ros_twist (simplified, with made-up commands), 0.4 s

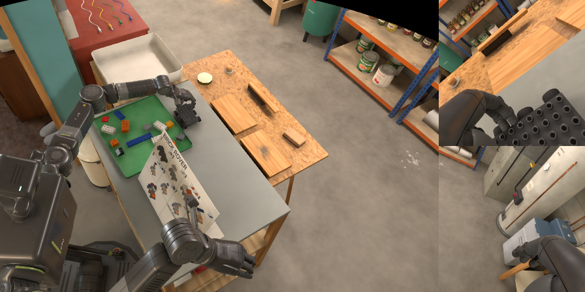R 603 -173 446, 0 0 -100, 100 0 0, 96, tips 15 -12 123, 21 106 124, 4 106 125, -13 107 122, -28 104 102. L 465 703 48, -2 -2 -100, -86 -51 3, 45, tips 13 -17 124, 23 -78 125, 6 -78 125, -10 -43 56, -22 -41 51. Base. Camera 531 -422 1298, 6 58 -81, 100 -3 6

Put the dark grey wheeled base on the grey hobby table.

right_twist: {linear: {x: 0.002, y: 0.002, z: -0.001}, angular: {x: 0.00, y: 0.00, z: 0.00}}
right_gripper: {position: 0.096}
right_thumb: {thumb_x: 0.000, thumb_y: 0.000, thumb_z: 0.000}
right_index: {index_x: 0.000, index_y: 0.000, index_z: 0.000}
right_middle: {middle_x: 0.000, middle_y: 0.000, middle_z: 0.000}
right_ring: {ring_x: 0.000, ring_y: 0.000, ring_z: 0.000}
right_little: {little_x: 0.000, little_y: 0.000, little_z: 0.000}
left_twist: {linear: {x: 0.014, y: 0.008, z: -0.002}, angular: {x: -0.17, y: 0.29, z: -0.01}}
left_gripper: {position: 0.030}
left_thumb: {thumb_x: 0.000, thumb_y: 0.000, thumb_z: 0.000}
left_index: {index_x: 0.000, index_y: 0.000, index_z: 0.000}
left_middle: {middle_x: 0.000, middle_y: 0.000, middle_z: 0.000}
left_ring: {ring_x: 0.000, ring_y: 0.000, ring_z: 0.000}
left_little: {little_x: 0.000, little_y: 0.000, little_z: 0.000}
cmd_vel: {linear: {x: 0.000, y: 0.000}, angular: {z: 0.000}}
